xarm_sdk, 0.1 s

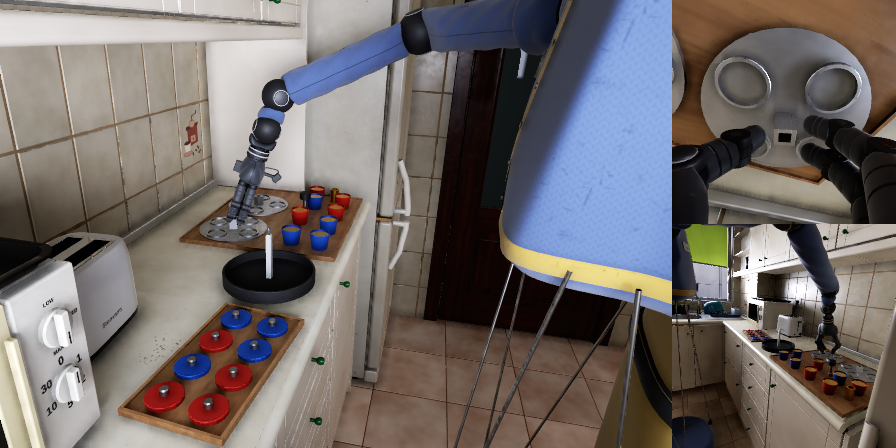R 911 -325 957, 30 18 -94, -52 85 0, 35, tips 0 -30 177, 15 28 178, -15 28 178. Base. Camera 156 759 1462, 35 -86 -38, -92 -39 4
arm.set_servo_cartesian([911.2, -325.1, 956.6, 180.0, 20.4, -148.4])
arm.set_gripper_position(197)
arm.move_thumb(0.0, -29.7, 176.6)
arm.move_index(15.2, 28.0, 177.8)
arm.move_middle(-15.2, 28.0, 177.8)
base.move(0.0, 0.0, 0.0)

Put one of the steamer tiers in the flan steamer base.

arm.set_servo_cartesian([915.6, -322.7, 941.5, 180.1, 20.6, -148.4])
arm.set_gripper_position(200)
arm.move_thumb(0.0, -30.0, 176.7)
arm.move_index(15.2, 28.6, 178.1)
arm.move_middle(-15.2, 28.6, 178.1)
base.move(-0.1, 0.1, 0.0)
